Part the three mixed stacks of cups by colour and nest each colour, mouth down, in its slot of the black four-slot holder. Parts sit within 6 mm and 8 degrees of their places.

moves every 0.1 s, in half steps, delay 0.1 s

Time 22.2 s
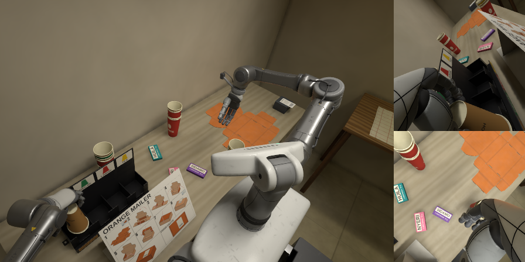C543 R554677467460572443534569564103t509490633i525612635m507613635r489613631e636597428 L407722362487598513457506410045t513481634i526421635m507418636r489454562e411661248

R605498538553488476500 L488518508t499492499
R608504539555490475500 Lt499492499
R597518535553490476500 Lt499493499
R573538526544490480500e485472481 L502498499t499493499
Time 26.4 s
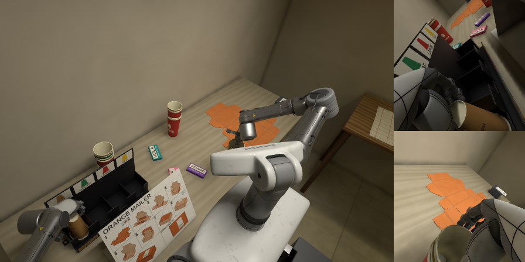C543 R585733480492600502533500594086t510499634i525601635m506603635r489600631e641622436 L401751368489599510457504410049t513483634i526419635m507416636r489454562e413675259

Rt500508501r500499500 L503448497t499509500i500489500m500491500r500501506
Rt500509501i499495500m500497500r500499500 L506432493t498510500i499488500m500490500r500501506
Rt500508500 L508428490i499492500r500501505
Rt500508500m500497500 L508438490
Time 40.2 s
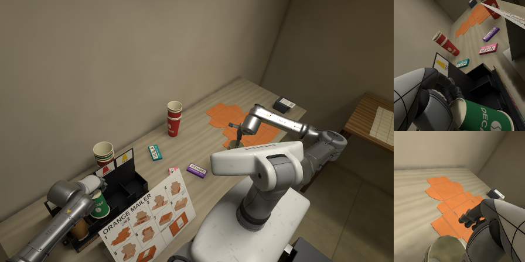C543 R585723480491600502532501595103t509490633i525612635m507612636r489613631e660660418 L422728383485598512458505410049t513482634i526417635m507417636r489455562e409665268

Lt498493499
Lt498493499
Lt498493499
Lt498493499
Re497470512 Lt498493499
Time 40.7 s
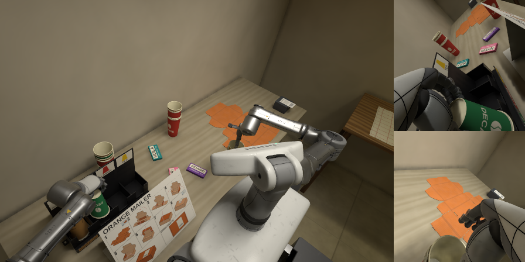C543 R585723480492600503533500595103t509490633i525612635m507612636r489613631e660660418 L422728383485598512458505410049t513482634i526417635m507417636r489455562e409665268

Re492428526 Lt498493499
R501496497e484408532 Lt498493499
Re474398534 Lt498493499
Re468400532 Lt498493499
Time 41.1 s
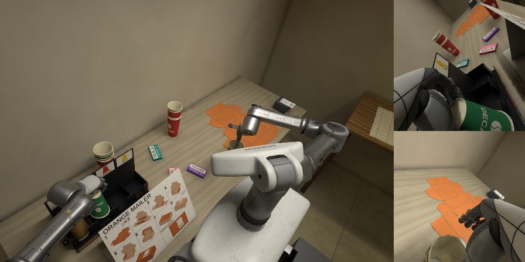C543 R585723480492600503533500595103t509490633i525612635m507612636r489613631e658643424 L422728383485598512458505410049t513482634i526417635m507417636r489455562e408665268

Re459404532 Lt498493499
Re452408531 Lt498493499
Re451416527 Lt498493499
Re453432522 Lt498493499
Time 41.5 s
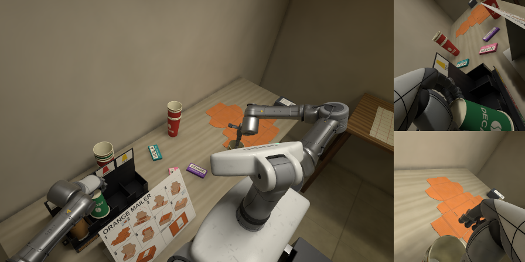C543 R585723481492600503533500595103t509490633i525612635m507612636r489613631e649624429 L422728383485598512458505410049t513482634i526417635m507417636r489455562e409665268

Re464452517 Lt498493499
Re473468512 Lt498493499
Lt498493499
Lt498493499
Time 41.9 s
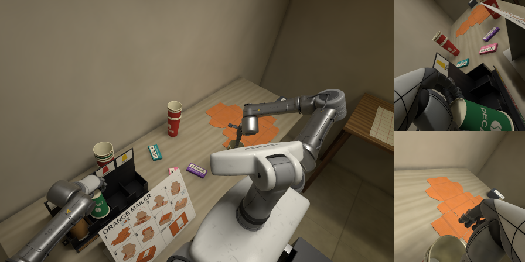C543 R585723481492600503533500595103t509490633i525612635m507612636r489613631e645618431 L422728383485598512458505410049t513482634i526417635m507417636r489455562e409665268

Lt498493499
Lt498493499
Lt498493499
Lt498493499
R500498496 Lt497493499
R500498496500502500500 Lt497493499
Lt497493499
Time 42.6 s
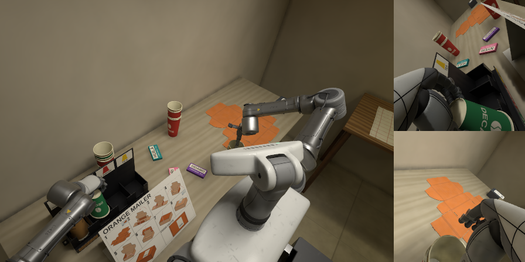C543 R585723480492600503533500595103t509490633i525612635m507612636r489613631e645618431 L422728383485598512458505410049t513482634i526417635m507417636r489455562e409665268

R501498497500502500500e495500504 Lt497493499
R501498497500504500500e495502504 Lt497493499
R501498497500504500500e492500506 Lt497493499
R501498497500504500500e490496507 Lt497493499
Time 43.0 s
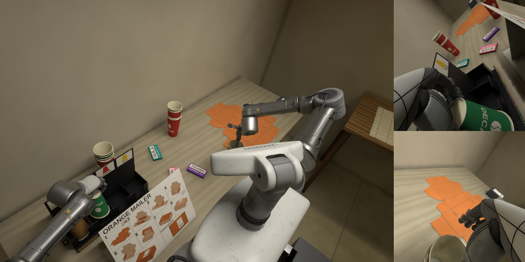C543 R585724480492600502535501594103t509490633i525612635m507612636r489613631e644619432 L422728383485598512458505410049t513482634i526417635m507417636r489455562e409665268

R501496497500506500500e488494508 Lt497493499
R501496497500508500500e489494509 Lt497493499
R501496497500508500500e489496509 Lt497493499
R501494497500506500500e490496507 Lt497493499
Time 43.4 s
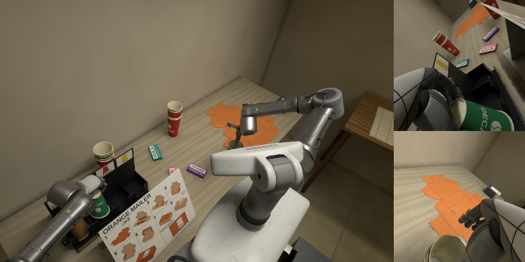C543 R585724481492600503539501592103t509490633i525612635m507612636r489613631e643619433 L422728383485598512458505410049t513482634i526417635m507417636r489455562e409665268

R503496497500506500500e495502504 Lt497493499
R503494497500508500500e497506503 Lt497493499
R501492497500510500500e498508505 Lt497493499
R501492497500510500500e498510505 Lt497493499
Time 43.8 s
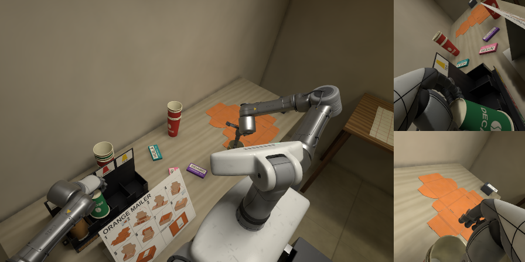C543 R585724481492600503544501590103t509490633i525612635m507612636r489613631e641617434 L422728383485598512458505410049t513482634i526417635m507417636r489455562e408665268

R500492500500510500500e498508505 Lt497493499
R502494499500510500500e498510505 Lt497493499
R502490499502510499500e496506506 Lt497493499
R501490497502510499500e496506506 Lt497493499
